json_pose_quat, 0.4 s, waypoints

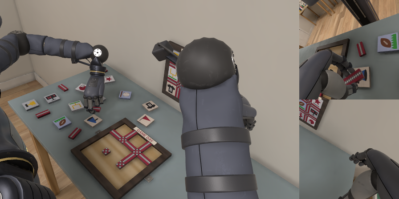R 437 -312 378, 0 0 -100, 100 0 0, 96, tips 15 -12 123, 21 106 124, 4 106 125, -13 107 122, -28 104 102. L 425 224 68, 5 -5 -100, 75 66 0, 20, tips 15 -28 124, 23 -64 125, 6 -64 125, -10 -41 59, -22 -41 53. Camera 108 -479 721, 52 59 -62, 78 -62 7
{"right": {"position": [0.437, -0.312, 0.378], "rotation": [0.000, 0.707, 0.707, -0.001], "gripper": 0.096, "thumb": [0.015, -0.012, 0.123], "index": [0.021, 0.106, 0.124], "middle": [0.004, 0.106, 0.125], "ring": [-0.013, 0.107, 0.122], "little": [-0.028, 0.104, 0.102]}, "left": {"position": [0.425, 0.224, 0.068], "rotation": [0.034, 0.412, 0.910, -0.013], "gripper": 0.020, "thumb": [0.015, -0.028, 0.124], "index": [0.023, -0.064, 0.125], "middle": [0.006, -0.064, 0.125], "ring": [-0.010, -0.041, 0.059], "little": [-0.022, -0.041, 0.053]}}

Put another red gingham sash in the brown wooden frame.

{"right": {"position": [0.437, -0.312, 0.377]}, "left": {"position": [0.393, 0.071, 0.066], "rotation": [0.041, 0.589, 0.806, -0.037], "gripper": 0.006, "thumb": [0.016, -0.035, 0.123], "index": [0.023, -0.061, 0.124], "middle": [0.006, -0.060, 0.124], "little": [-0.021, -0.041, 0.053]}}
